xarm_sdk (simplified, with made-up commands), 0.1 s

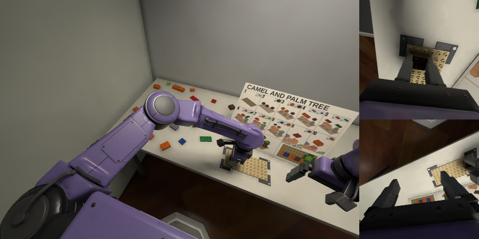R 370 -300 952, 0 0 -100, 26 97 0, 94. L 471 -109 786, 0 0 -100, 100 -1 0, 30. Base. Camera 123 27 1404, 61 23 -76, 35 -93 0
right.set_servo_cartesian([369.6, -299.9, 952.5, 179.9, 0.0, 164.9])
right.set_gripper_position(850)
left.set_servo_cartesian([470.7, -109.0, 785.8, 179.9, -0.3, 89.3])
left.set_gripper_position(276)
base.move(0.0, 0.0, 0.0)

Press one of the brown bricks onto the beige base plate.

right.set_servo_cartesian([369.4, -299.7, 952.8, 179.9, 0.0, 164.9])
left.set_servo_cartesian([470.5, -109.0, 784.6, 180.0, -0.3, 89.3])
left.set_gripper_position(0)
